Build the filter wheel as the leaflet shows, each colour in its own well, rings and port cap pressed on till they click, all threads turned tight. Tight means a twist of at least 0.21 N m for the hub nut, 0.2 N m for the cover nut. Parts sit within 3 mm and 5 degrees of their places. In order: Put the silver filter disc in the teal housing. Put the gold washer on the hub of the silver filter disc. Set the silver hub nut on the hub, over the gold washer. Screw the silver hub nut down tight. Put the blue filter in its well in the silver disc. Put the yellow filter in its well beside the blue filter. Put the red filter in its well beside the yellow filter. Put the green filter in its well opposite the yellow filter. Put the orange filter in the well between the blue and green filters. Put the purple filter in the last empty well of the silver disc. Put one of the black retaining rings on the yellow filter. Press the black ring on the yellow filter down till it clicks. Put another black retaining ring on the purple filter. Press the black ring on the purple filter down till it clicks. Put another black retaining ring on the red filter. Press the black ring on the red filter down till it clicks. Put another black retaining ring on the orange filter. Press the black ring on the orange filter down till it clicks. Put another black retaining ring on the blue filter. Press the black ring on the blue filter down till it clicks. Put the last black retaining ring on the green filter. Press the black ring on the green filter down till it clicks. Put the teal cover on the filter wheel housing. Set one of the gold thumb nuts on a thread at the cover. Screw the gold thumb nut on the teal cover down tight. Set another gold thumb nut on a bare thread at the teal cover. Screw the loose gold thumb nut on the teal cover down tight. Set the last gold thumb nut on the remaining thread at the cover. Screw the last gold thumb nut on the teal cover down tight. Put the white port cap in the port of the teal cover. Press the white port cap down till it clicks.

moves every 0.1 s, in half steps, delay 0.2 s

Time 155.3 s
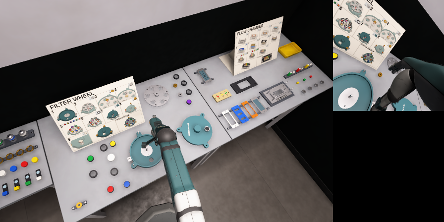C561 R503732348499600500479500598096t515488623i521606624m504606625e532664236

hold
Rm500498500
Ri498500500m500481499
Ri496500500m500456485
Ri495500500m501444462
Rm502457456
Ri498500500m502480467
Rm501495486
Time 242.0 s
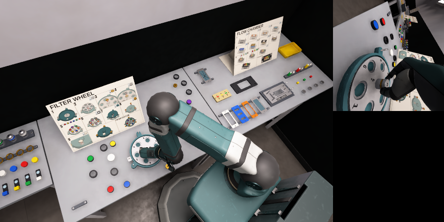C561 R494763336499590544400500498010t514529624i517563625m506544569e507629326

R500498511465542504500t504531487m500500497
R500498513470540505500
R502498512474536505500t506531487m500500497
R505498513477536508500
R505498513480534509500
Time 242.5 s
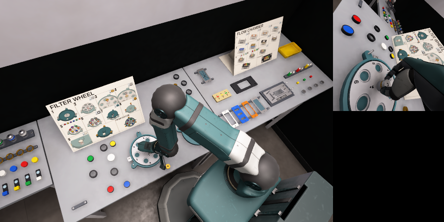C561 R494763336505599515406500533008t512530624i518562625m506544565e510623327

R505500515480534509500t509531487m500501498
R507500514482532509500
R507500514484528508500t512532487
R509500514486526509500
R509500514488524509500
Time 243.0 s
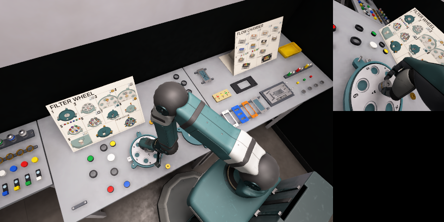C561 R494763336498600497418500557009t510530624i518562625m506545562e512622329

R507500508492518507500t513532486
R506500504495512504500
hold
Rt510525491i501476490
R504500505500502500500t504509498i500492498
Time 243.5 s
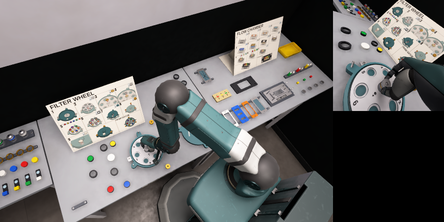C561 R494762337493599492425500566009t511529624i518563625m506545562e512623331

Rt500499500i501501500
Rt501498500i503503500
Rt501496500i502505500
Rt503491500i500509500m500499505
Rt503492500i498509500m500499506
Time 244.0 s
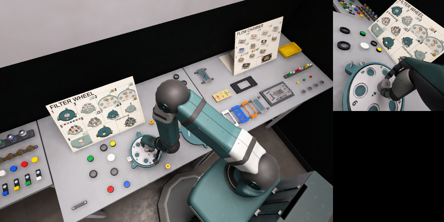C561 R494762337493599492425500567014t511526624i518567625m506545562e512623331

Rt503496500i498504500m500500506
R502500499502498499500i498500500m500500506
R499500496509482495500t501501500m500500506
R496500495517470488500t501505500i499496500m500500505
R497500497512478491500i499495500m500500503
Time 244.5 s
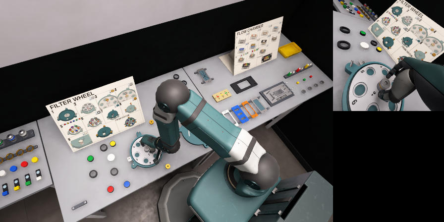C561 R494763337495600495422500562023t515520624i516573625m506544571e512623331

R497498499505492496500
Rt500503500i500495500
R500500500500500500500t500503501i500494500
Ri500494500
Rt500504500i500499500
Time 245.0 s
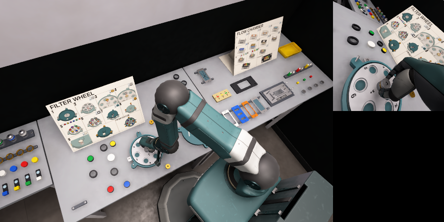C561 R494762337500600500416500554014t515526624i515566626m506543574e512622330

Rt500506500
Rt500508498i501491498
Rt501519494i503478493m500500497
Rt503528489i506468487
Ri505470487m500500497
Rt504531488i506468486m500500497
Rt504532487i506467485m500500497
Rm500500497
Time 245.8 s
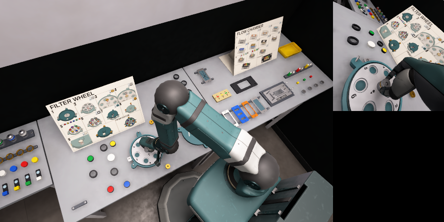C561 R494763337500600500416500554009t515529624i516564626m506544571e512622330

Rm500500497
hold
Rt505532486m500500497
hold
Rt502515496i502485496m500500501
Rt500501499i500499499m500500503
Rt499495500i500504500m500500504
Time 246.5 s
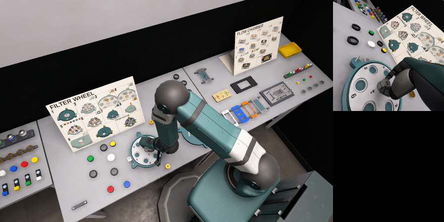C561 R494763337500600500416500554010t515529624i516564626m506544566e512622330

Rt496496500i504503500m500500504
Rt490500500i510500500
Rt486505500i514495500m500500503
Rt487508500i512492500
Rt494509500i505491499
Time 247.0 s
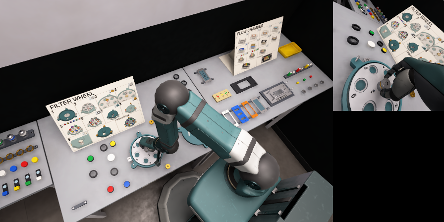C561 R494763337500600500416500554011t503528624i528565626m506544572e512622330

Rt505512500i497488498m500500501
Rt512515498i492485495
Rt515511499i492488496
Rt515510499m500501501
Rt515510498
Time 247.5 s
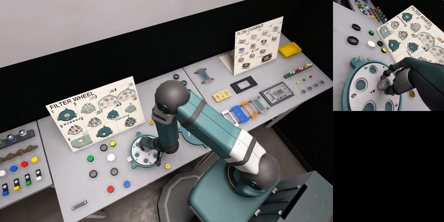C561 R494763337500600500416500554001t501535625i528557626m506544573e512622330

Ri494488495
Rt517512496i493488494
Ri493488494
Rt518514496i493488494
Rt519515496i494487495m500500501
Rt520516496
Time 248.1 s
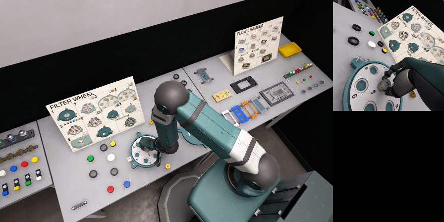C561 R494763336500600500416500554004t500532623i523559625m506544574e511622329

Rt516498501i494503500
R507498508t516496501i496505500
Rt515495501i496507500
Rt503497500i501504500
Rt493499500i507501500
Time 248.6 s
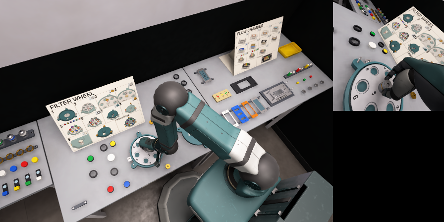C561 R494762336500600500416500554013t513527624i516566626m506544575e512622330

Rt487504500i514496500
R500500500t485508500i515492500
Rt490509500i509491499
Rt500511500i501490498
Rt509514499i493486496
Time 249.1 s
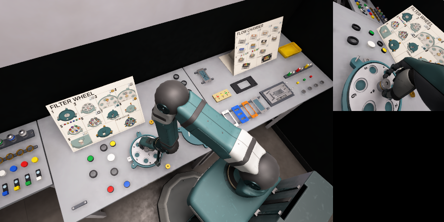C561 R494762337500600500416500554009t501529624i530563626m506544575e512622330

Rt513516498i491485495
Rt515510499i493489496
hold
Rt515510498i494489495
Rt515511497i493488495
Rt516512497
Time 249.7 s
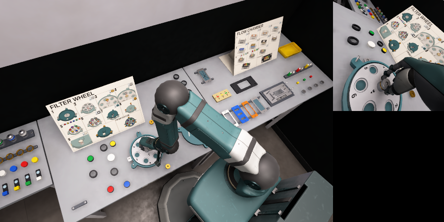C561 R494762337500600500416500554002t501534625i528558625m506544575e512622330

Rt517513496i493488494
Rt518514496
Rt519514496i495487495
Rt519515496i497486495
R506498506t515513497i498489496
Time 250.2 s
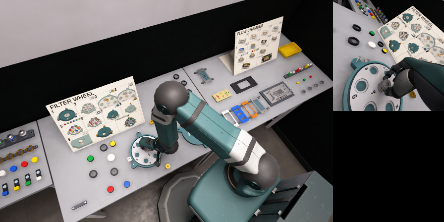C561 R493763336500600500416500554006t500532623i521560625m506544575e511622329

Rt514503500i499498498
Rt513495502i499506500
Rt513494502i499507501
Ri498505501
Rt502498500i498502500
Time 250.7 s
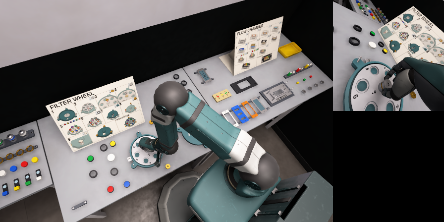C561 R494762336500600500416500554014t512527624i519566626m506544575e512622330

hold
R500500500i501500500
Ri499500500
Rt501500500i498500500m500499500
hold
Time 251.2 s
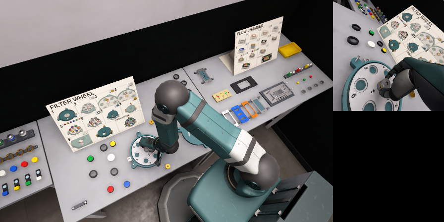C561 R494763337500600500416500554016t514525624i517568626m506544575e512622330

R499496498t501494500i498506500
R499482496500498500500
R494472489500494500500t501493500i500507500
R485476469502486499500i500504500
R473482450504478499500
